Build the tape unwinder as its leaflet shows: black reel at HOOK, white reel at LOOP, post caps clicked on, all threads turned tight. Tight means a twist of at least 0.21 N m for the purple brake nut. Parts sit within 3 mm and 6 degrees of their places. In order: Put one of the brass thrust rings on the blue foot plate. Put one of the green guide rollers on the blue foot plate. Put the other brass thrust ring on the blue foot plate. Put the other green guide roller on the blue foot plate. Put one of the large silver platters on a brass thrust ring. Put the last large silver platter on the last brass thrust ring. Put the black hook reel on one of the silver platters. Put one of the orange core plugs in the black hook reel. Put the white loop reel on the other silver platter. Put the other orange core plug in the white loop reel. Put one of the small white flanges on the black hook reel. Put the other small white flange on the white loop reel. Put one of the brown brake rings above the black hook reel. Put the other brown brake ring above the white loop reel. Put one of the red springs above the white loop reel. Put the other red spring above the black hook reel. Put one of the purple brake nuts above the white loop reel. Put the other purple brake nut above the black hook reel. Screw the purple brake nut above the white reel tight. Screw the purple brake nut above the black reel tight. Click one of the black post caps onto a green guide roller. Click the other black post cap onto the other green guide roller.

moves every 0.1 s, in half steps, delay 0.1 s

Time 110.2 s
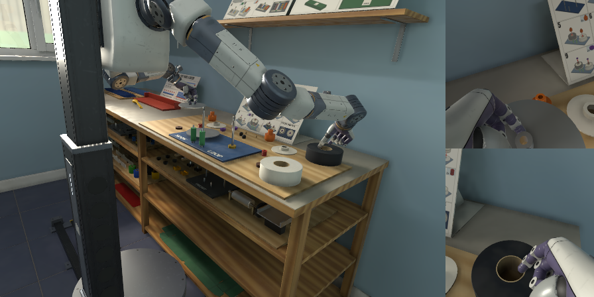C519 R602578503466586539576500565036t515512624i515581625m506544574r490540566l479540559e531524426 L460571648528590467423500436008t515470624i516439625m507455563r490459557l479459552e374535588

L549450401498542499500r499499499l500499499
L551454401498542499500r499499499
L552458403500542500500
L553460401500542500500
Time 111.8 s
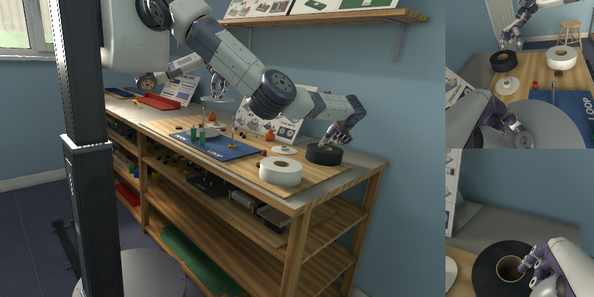C519 R602578503466586539576501565036t515512624i515581625m506544574r490540566l479540559e531524426 L499548566480590461411500546008t515470624i515438625m507455563r490458556l478458551e413536588

L554496391500538500500
L554502391500536500500e585486465
L553508388498534499500e580470481
L547518400498530499500e568468486
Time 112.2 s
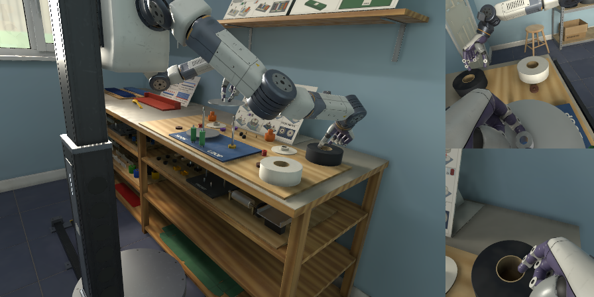C519 R602578503466586539576501565036t515512624i515581625m506544574r490540566l479540559e531524426 L508548548471590466424500565008t515470624i515438625m507455563r490458556l478458551e427534583

L541528416500526500500e559478477
L529532439500516500500
L517530464501508498500
L507520486
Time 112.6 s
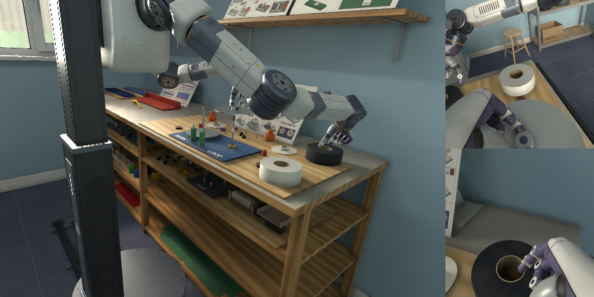C519 R602578502466586539576501565036t515512624i515581625m506544574r490540566l479540559e531524426 L515554532466590471435500576008t516470624i515438625m507455563r490458556l478458551e440530578

L502510496
hold
hold
hold
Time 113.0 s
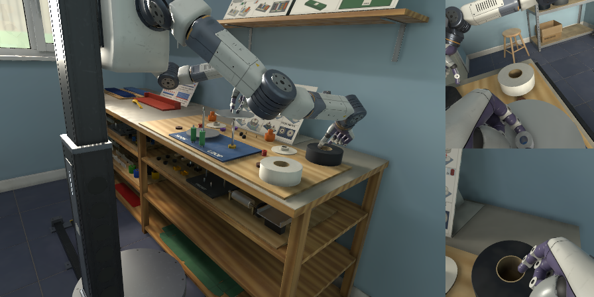C519 R602578503466586539576500565036t515512624i515581625m506544574r490540566l479540559e531524426 L516556531467590471435500576008t515470624i515438625m507455563r490458556l478458551e440531577

L498500499
L497504501502500501500
L497508501
L500512500
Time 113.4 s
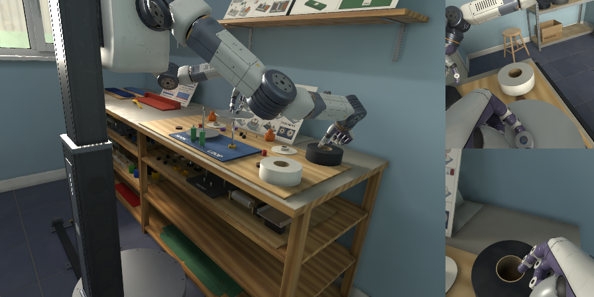C519 R602578503466586539576500565036t515512624i515581625m506544574r490540566l479540559e531524426 L515556531466590472435499576008t515470624i515438625m507455563r490458556l478458551e439531577

L500514500
L500514500
L500510500
hold
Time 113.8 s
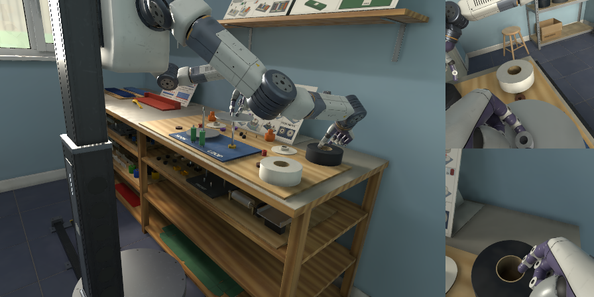C519 R602578503466586539576500565036t515512624i515581625m506544574r490540566l479540559e531524426 L515559531466590472435499576008t515470624i515438625m507455563r490458556l478458551e439531576

hold
hold
R497512505 L500514500
R493524510 L500532500
R487534516 L498564499
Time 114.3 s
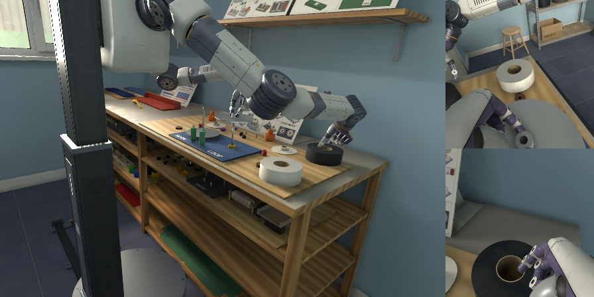C519 R602579503466586539576500565036t515512624i515581625m506544574r490540566l479540559e531525427 L515561531466590472435499576008t516470624i515438625m507455563r490458556l478458551e438532576

R487536516502500501500 L500586500
R488532514 L498596499
R490524511 L500590500
R494516508 L500572500501500498500
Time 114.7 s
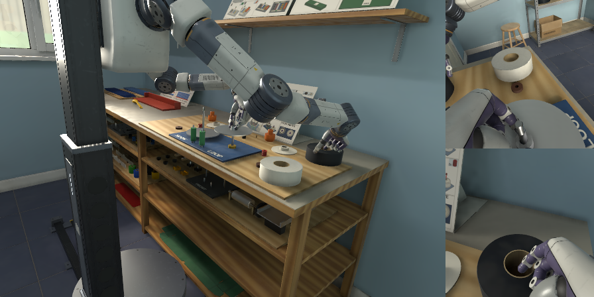C519 R599585506466585539576500565036t515512624i515581625m506544574r490540566l479540559e530528430 L515578531466590472435499576008t516470624i515438625m507455563r490458556l478458551e437536571

R495510506t500506500i500494500 L500556500
R498506504t500502500i500498500 L500538500
Rt500509499i500492499m500500499r500500499l500500499 L500526500t501485495i502514495
Rt500504500i500495500m500500501r500500501l500500501 Lt500495499i501505499
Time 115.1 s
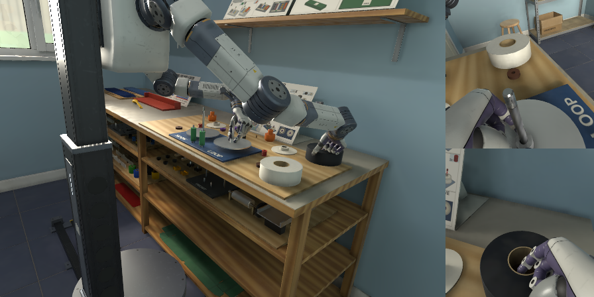C519 R598587507466585539576500565031t516515624i515578625m506544574r490540566l479540559e529529431 L515588531467590472435499576008t515470624i515438625m507455563r490458556l478458551e437537569

Rt500504500r500500501 L500500500t500501500i500499500
Rt500501500i500499500 Lt500503500i500497500
Rt500509499i501491499m500500498r500500498l500500499 L500496500t500505500i500495500
Rt501517497i502483497m500500497r500500497l501500497 L500484500t500506500i500493500m500501505r500500503l500502504
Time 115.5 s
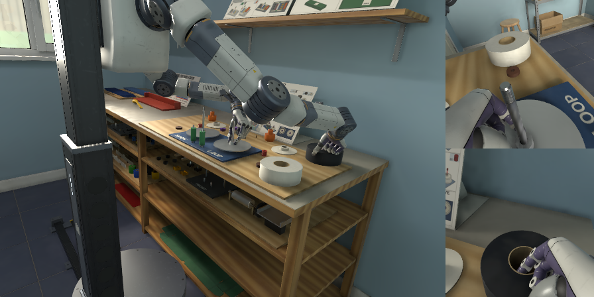C519 R599587507466585539576500565026t516518624i515574625m506544574r490540566l479539560e529529431 L515589531467590472435499576013t515473624i515436625m507455563r490458556l478458551e437538569

R500498500t501521495i502480495m500500497r500500497 L500468504t500504500m500502507r500501504l500501503
R500488500m500500497r500500497l501500497 L506452528500496500500m500502508r500500505l501502506
R497472501t501522495i502479495m500500497r500500497 L509446556500490500500t500502500i500498500m499500506r500500504l501500503
R486448506m500500497r500500497l500500498e504480462 L514456591500482500500m499499504r500500503l500500503
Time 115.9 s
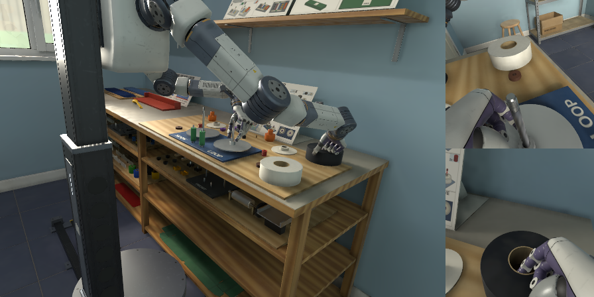C519 R599586507466585539576500565023t516520624i515573625m507544570r490540562l479540556e529528429 L516582534467590472434499575019t515477624i515429625m507457571r490458561l478460556e437536573

R465430516500496500500m500500497r500500497l500500498 L515472609500476500500t500501500m500500502r500500502l500500502
R436432528500490500500 L514484622499470502500m500500502r500500502
R410446539500486500500i504478494m500500497r500501497l500501498 L511486623500468500500
R397458546500482500500 L505484622500468500500r500501501l501500501
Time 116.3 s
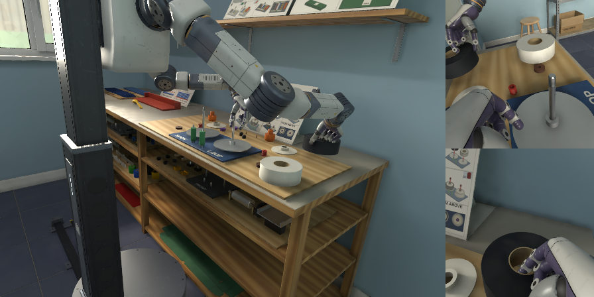C519 R590574511465586538573500568023t515520624i514573625m507544567r490540559l479540554e529524420 L519576555472590466422499562021t515479624i515428625m506457574r490458564l478460558e434531581

R394458549500480500500m500500497r500501498l500501498 L501482624500466500500r500501501
R394458549502478501500 L496478622500464500500
R395460547502478501500 L492478620500464500500r500501501l500501501e470478541
R396460545502478501500m500501499r500501499l500501499 L484474618501464498500e465480542
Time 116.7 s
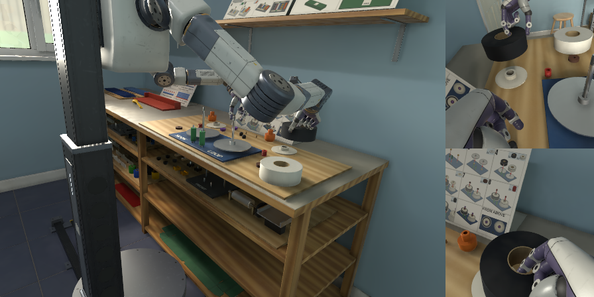C519 R572567519461586533565500576023t515520624i516573625m507544564r490541557l478541552e528524417 L519573576480590461411499545021t515479624i515428625m506457574r490459565l479460559e431529586

R396456548500478500500 L479474620501462498500e461480541
R396456550500476500500 L471476618500462500500
R396456548500476500500r499501499 L466478618500462500500
R395458547501476503500 L461482615500462500500
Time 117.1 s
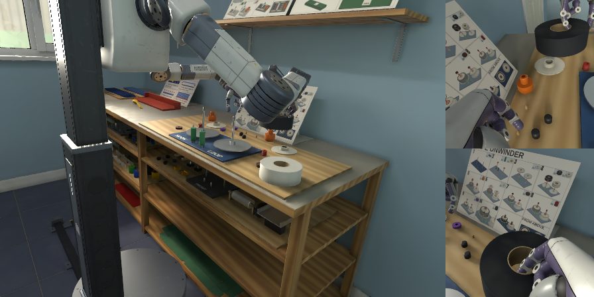C519 R548558529456586526551500586024t515520624i516573625m507545563r490542556l478542551e528525419 L515568603492590457402500518021t515479624i515428625m506457574r490460566l478461560e422524596

R396458548502476501500 L457486613500462500500
R394460549502476501500 L451492612500462500500
R394460549500476500500 L445496611500464500500
R394464549500478500500 L442506607502466501500
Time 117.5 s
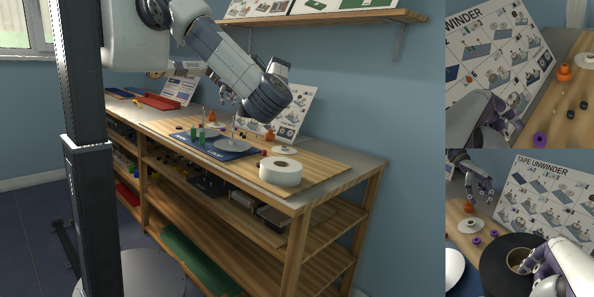C519 R527550538452586519537500593024t515520624i516572625m507545563r489543556l478542551e529527428 L507565625503590456400500492021t515479624i515428625m506457574r490460566l478461560e414522600

R394466549500478500500 L439510606503466499500
R391470549502478501500 L436520602501468498500
R391474549502478501500 L436524598500470500500
R389480549500480500500 L440532590500472500500
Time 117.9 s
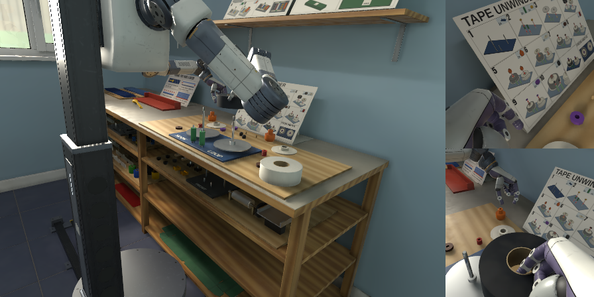C519 R506544547450586511522500597024t515520624i516572625m507545563r489543556l478542551e529531442 L495568646513590458405500470021t515479624i515428625m506457574r490460566l478461560e408520603

R391488549500480500500 L447538576502476501500
R403502544500484500500 L462542548502484501500
R418516536502486501500 L482532522
R449522521502492501500 L495518504
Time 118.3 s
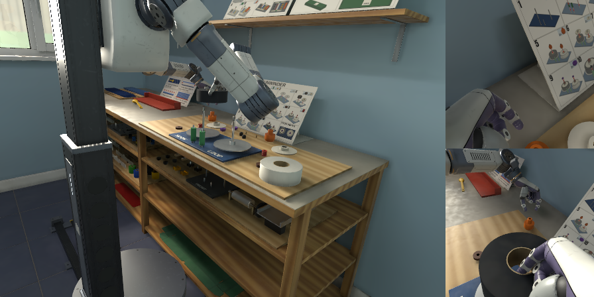C519 R485543556449586505510501599024t515520624i516572625m507545563r489543556l478542551e525535456 L486575659519590461410500457021t515479624i515428625m506457574r490460566l478461560e408519604

R475524509
R495516502 L501500498
Rt503521495r500501500
R500500500
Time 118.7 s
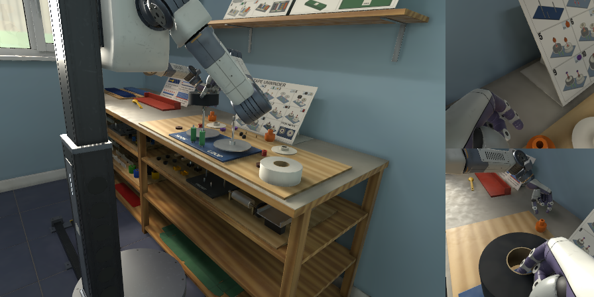C519 R480547558448586504508500600024t515520624i516572625m507545563r489543556l478542551e523536458 L486576659519590461410500457021t515479624i515428625m506457574r490460566l478461560e409519604

hold
R500500500
L502506496
R501502498504500500500 L504518493498500499500
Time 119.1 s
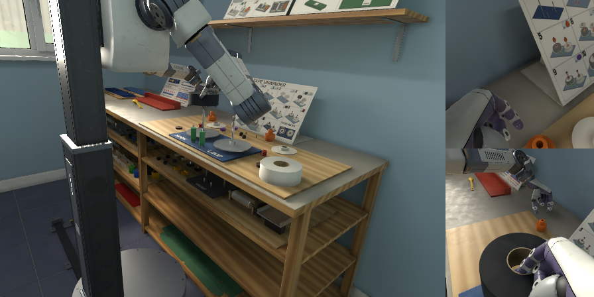C519 R480547559448586504508500600024t517520624i516572625m507545563r490543556l478542551e523536458 L486577659519590461410500457021t515479624i515428625m506457574r490460566l478461560e409519604

R503508499507500499500 L506530488
R505518498512500499500 L508536484
R504540500 L506534483
R501568498506500501500 L505530487
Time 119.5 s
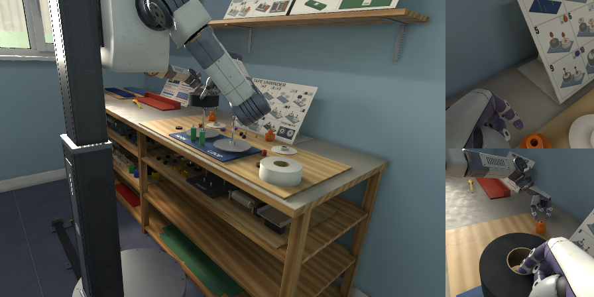C519 R481548559449586507508496600024t517520624i516572625m507545563r490543556l478542551e522537455 L487581657519590460410500457021t515479624i515428625m506457574r490460566l478461560e411520602

R500588500 L503522490
R500596500 L503514495
R500592500 L502508496t500488500i500511500
R498582499 L503504499
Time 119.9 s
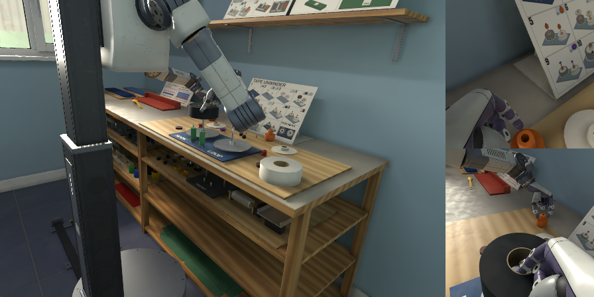C519 R481564559448585510507493600024t517520624i516572625m507545563r490543556l478542551e518541450 L487586655519590460410500457021t515479624i515428625m506457574r490460566l478461560e412522601

R500566500 L501502498t500498500i500502500
R500550500 Lt501493498i501506498m500500499r500500499l501499499
R500538500 Lt501485495i502515495m500500497r500500497l501500497
R500524500 Lt502480493i503519493l501500497
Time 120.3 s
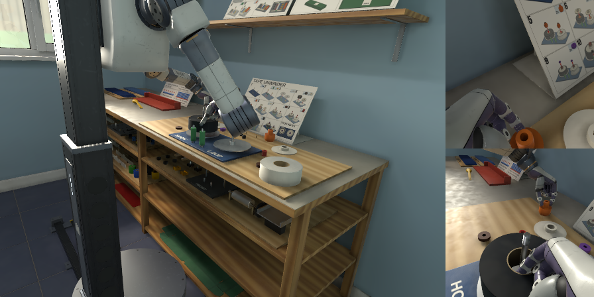C519 R481579559448585510507493600024t517520624i516572625m507545563r490543556l478542551e513544448 L488587655519590460410500457009t515470624i516436625m506457574r490460565l479461559e412522601

R500514500t500511498i501489498 L500494500m500500497r500500497l501500497
R500502500t499500500i500499500 L500480500t502481494i503519493m500500497r500500497l501500497
Rt500498500i500502500 L500456500m500500497e468498510
Rt500496500i500504500 L501426498500502500500m500500497r500500497l500500498
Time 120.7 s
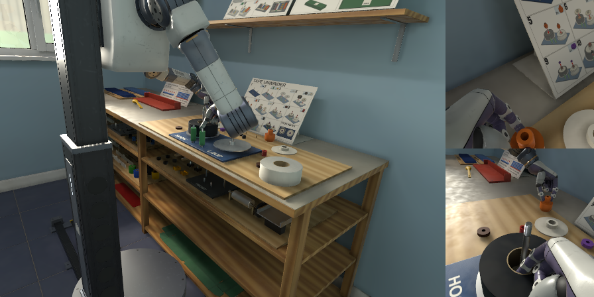C519 R481581559448585510507493599025t517519624i516573625m507545563r490543556l478542551e513545448 L488585655519590460410500457007t515469624i516437625m506457570r490460562l479461556e411522601

R500492500t500495500i500505500m500499503r500499502l500499501 L498408483500504500500m500500497l500500498
R501478498t499496500m500499507r501496504l501497503 L496406455500506500500m500500497r500499497l500499498
R507454490t499498500m500498507r500499505l500499504 L492420424500508500500
R519430476498500499500t499500500m500500506r500499503l501499503 L491436401498510499500m500500497l500499499
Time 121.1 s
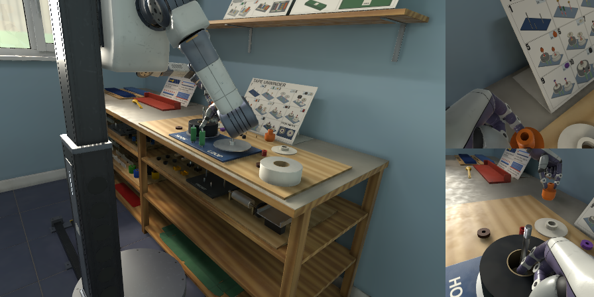C519 R481580559448585510508493599032t516514624i516579626m507544566r490541558l478540552e513545448 L487570651518590461409500459007t515469624i516437625m506456566r490460559l479461553e400522603

R535420455t499498500i499503500m500500504r500501504l500501504 L490450389498510499500
R551426436m500500503l501499504 L492458385498512499500m500499498r500499499l500499499
R561438421i500502500r500501503l501499504 L493460384498512499500
R567446413497500501500m500500501r500500502 L491462383498512499500
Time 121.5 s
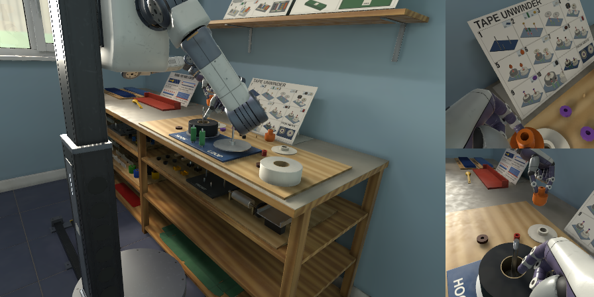C519 R489564549449585509508494599035t515512624i515582626m507543573r490541563l478539558e522537437 L485558628515590460406501466008t515469624i515437625m506456563r490459557l478459552e383524601

R569456410 L491462383497510501500r499499499l500499499
R572468409r500499501 L491462383497510501500
R573482407r500499501 L490464384498510499500
R576494406497500501500 L490466384498512499500
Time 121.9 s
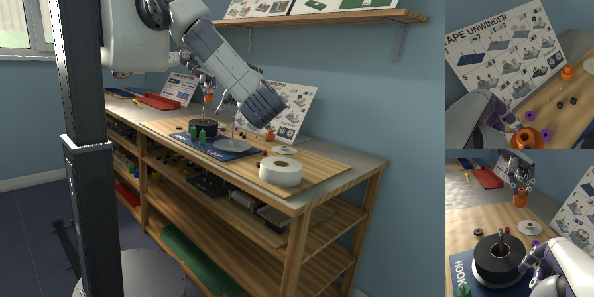C519 R500556534449586509508495600036t515512624i515582626m507543574r490541565l479539560e527529424 L484551608513590458404500471008t515469624i515437625m506456563r490458556l478458551e377525599

R574508405 L490466384498510499500
R573518407497498501500 L492466385499510502500
R572528409497498501500 L492478394499508502500
R572532409497500501500 L494500411500508500500
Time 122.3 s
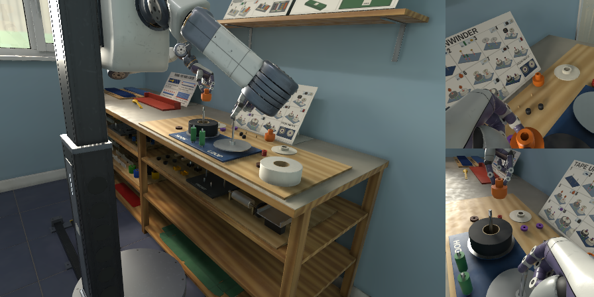C519 R515557515449586508508496600036t515512624i515582626m507543574r490540566l479539560e527517406 L481545585510590457403500477008t515469624i515437625m506456563r490458556l478458551e374525598

R572534409497500501500 L495520439498506499500
R572536409 L498528470
R572534409498500499500 L500524491
R572532409496500500500
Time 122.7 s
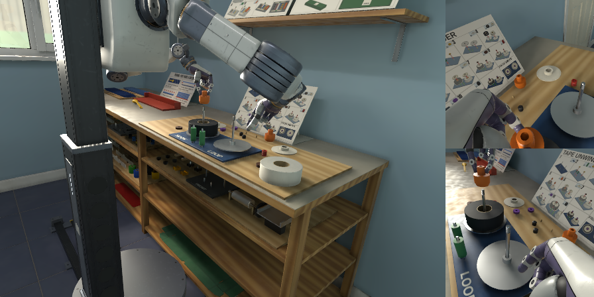C519 R531564495448585507508497600036t515512624i515582626m507543574r490540566l479539560e524506394 L480547571509590457402500481008t515469624i515437625m506456563r490458556l478458551e373529595

R573528407
R573526407e499472484
R571524406e499478488
R574520405498500499500
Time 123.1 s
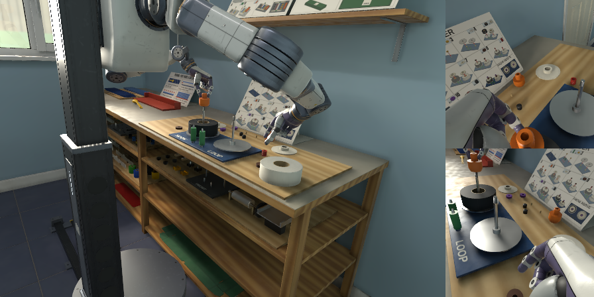C519 R545570476448586505508499600036t515512624i515582626m507543574r490540566l479539560e523501390 L480549571508590457402500481008t515469624i515437625m506456563r490458556l478458551e373529595

R566522408
R558524413
R542528432497498501500
R520528456
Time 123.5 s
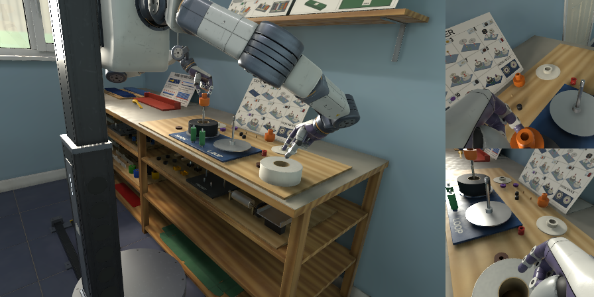C519 R557574460449586505508499600036t515512624i515582626m507543574r490540566l479539560e523501390 L481548572509590457402500481008t515469624i515437625m506456563r490458556l478458551e373529595

R504522479
R497510494498500499500
R498502499
L498500499
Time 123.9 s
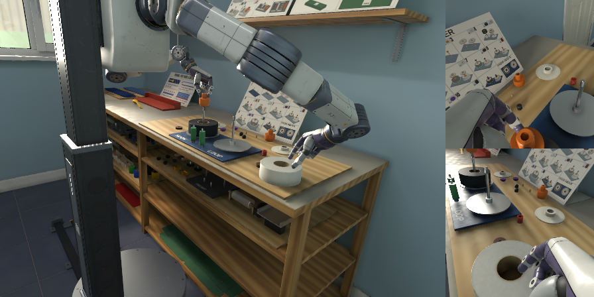C519 R559578454448585504508500600036t515512624i515582626m507543574r490540566l479539560e523504391 L481549572508590457402500481008t515469624i515437625m506456563r490458556l478458551e373529595

hold
R500502500 L500500500
R495512502
R487524503
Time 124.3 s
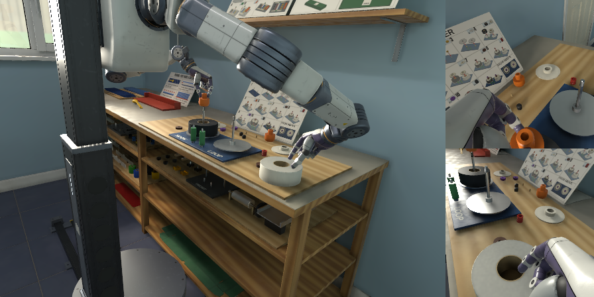C519 R559578454448586504508500600036t515512624i515582626m507543574r490540566l479539560e523503391 L480549571508590457402500481008t515469624i515437625m506456563r490458556l478458551e373529595

R480532503
R480534503
R481530502
R486524502
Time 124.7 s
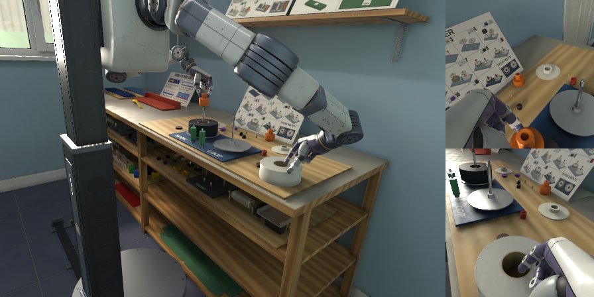C519 R556583455448586504508500600036t515512624i515582626m507543574r490540566l479539560e521506391 L480549572508590457402500481008t515469624i515437625m506456563r490458556l478458551e373529595

R490516502
R493510501t500506500i500494500
R496506498t500502500i500498500
R498504499t500509499i500492499m500500499r500500499l500500499
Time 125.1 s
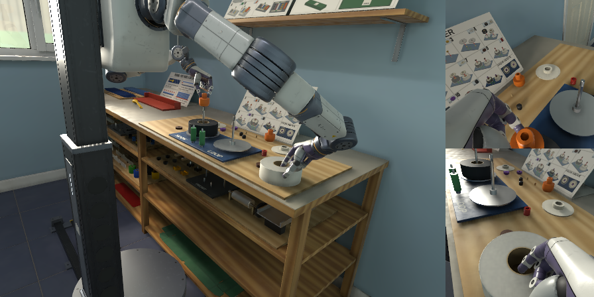C519 R554587455448586504508500600034t515513624i515580626m507543574r490540566l479539560e520508391 L480549572508590457402500481008t515469624i515437625m506456563r490458556l478458551e373529595

Rt500504500i500494500m500500501r500500501l500501500
Rt500504500r500500501
Ri500497500m500500501
Rt501511499i501489498m500500497r500500498l500500498
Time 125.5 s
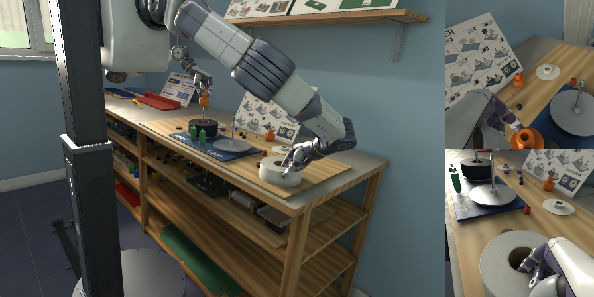C519 R554587455448586504508500600026t515518624i515574626m507543574r490540566l479540560e520508391 L480549572508590457402500481008t515469624i515437625m506456563r490458556l478458551e373529595

Rt501519496i502482495r500500497
R500498500t501521495i502480495m500500497r500500497l501500497
R500488500t502523495i503478495m500500497r500500497
R499470502t502522495m500500497r500500497l501501498
R495444509500498500500i503478494m500500497r500500497l500500498
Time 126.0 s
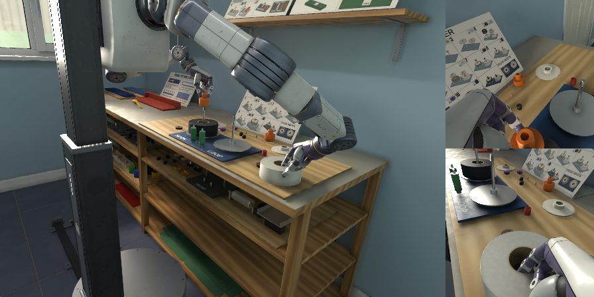C519 R554585455448586504508501600023t515520624i516573626m507543569r490540562l479540556e520506390 L481549571508590457402500481008t515469624i515437625m506456563r490458556l478458551e373529595

R488422523501494498500m500500497r500500497l500500498e514440482
R476414546500488500500
R467416568500484500500m500500497r500501497l500501498
R460422583500480500500
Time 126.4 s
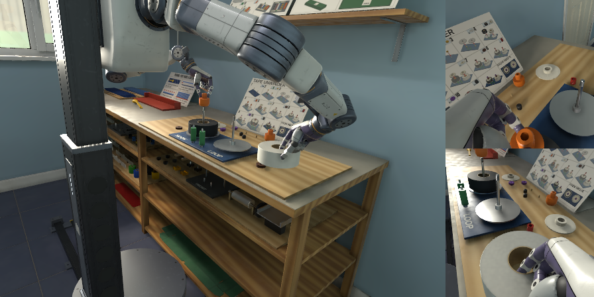C519 R550570463449586500501501600023t515520624i516573625m507543566r490540559l479540553e523497388 L480549571508590457402500481008t515469624i515437625m506456563r490458556l478458551e373529595

R457426588502480501500
R455432592502478501500m500501498r499501498l500501498
R454436593502476501500
R453440595502476501500
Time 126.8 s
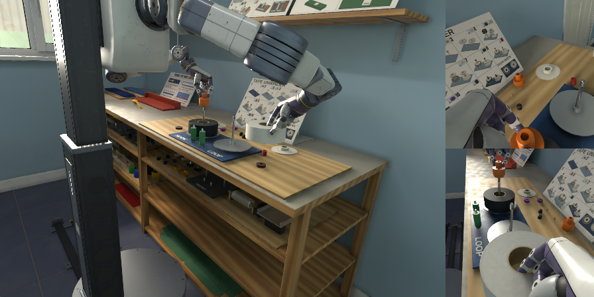C519 R542557478449586493488501599024t515520624i516573625m507544564r490541557l478542552e526500392 L480549571508590457402500481008t515469624i515437625m506456563r490458556l478458551e373529595

R451444599502478501500m500501499r500502499
R450450600500478500500
R448454601500478500500
R447460603502478501500
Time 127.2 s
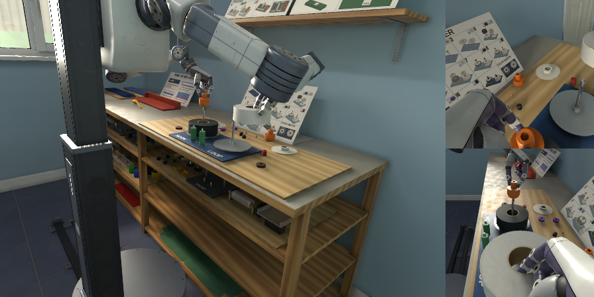C519 R532547497451586485472501596024t515520624i516573625m507545562r490543555l478542551e531510406 L480549571508590457402500481008t515469624i515437625m506456563r490458556l478458551e373529595

R448468601502480501500
R455490592502482501500
R462510577502486501500
R475524548500492500500
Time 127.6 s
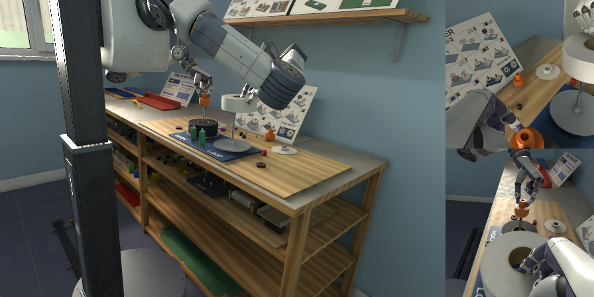C519 R523543516453586479459500591024t515520624i516573625m507545562r490543555l478542551e536518426 L480549572508590457402500481008t515469624i515437625m506456563r490458556l478458551e373529595

R487524520500496500500
R498516504
hold
hold
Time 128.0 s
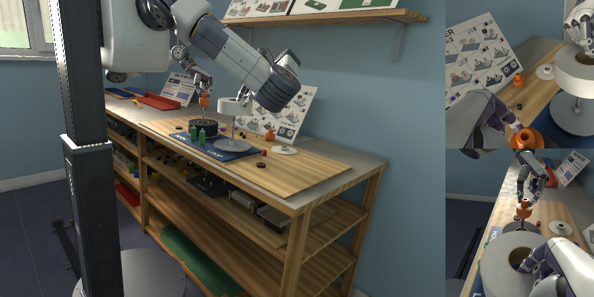C519 R521547520454586477457501590024t515520624i516573625m507545562r490543555l478542551e536521434 L480549571508590457402500481008t515469624i515437625m506456563r490458556l478458551e373529595

hold
R500504500504500502500
R500514500504500505500
R500538500e494508495
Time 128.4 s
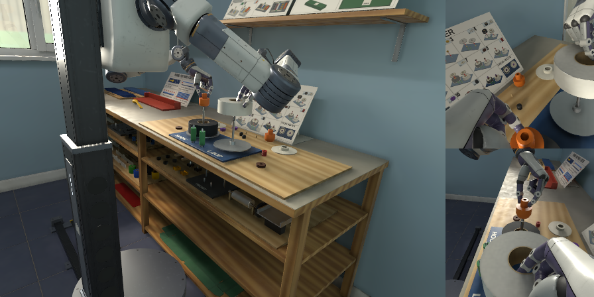C519 R521547521453586478457499590024t515520624i516573625m507545562r490543555l478542551e535521433 L480549572508590457402500481008t515469624i515437625m506456563r490458556l478458551e373529595

R500560500
R500586500
R500598500
R498602499
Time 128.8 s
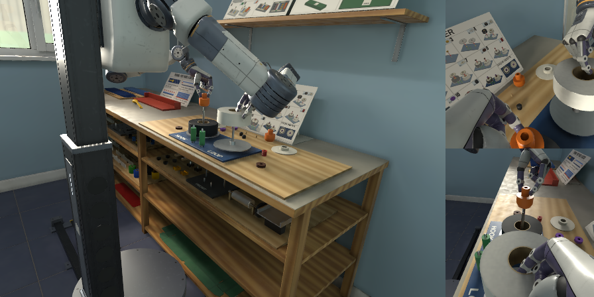C519 R521560521452585479457498590024t515520624i516573625m507545562r490543555l478542551e533524433 L480549571508590457402500481008t515469624i515437625m506456563r490458556l478458551e373529595

R498592499
R500574500
R500556500
R500538500
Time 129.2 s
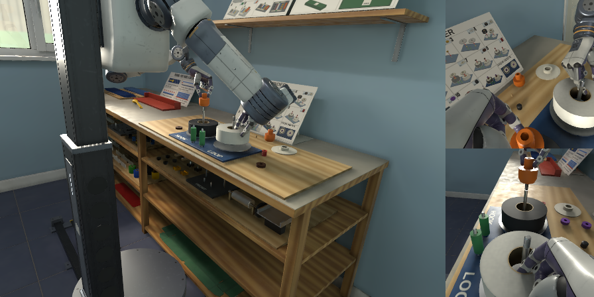C519 R520578521452585479457498590024t515520624i516573625m507545562r490543555l478542551e528531435 L480549572508590457402500481008t515469624i515437625m506456563r490458556l478458551e373529595

R500524500t501517496i501484496
R500510500t500506499i500494499
Rt500499500i500501500
Rt500497500i501503500
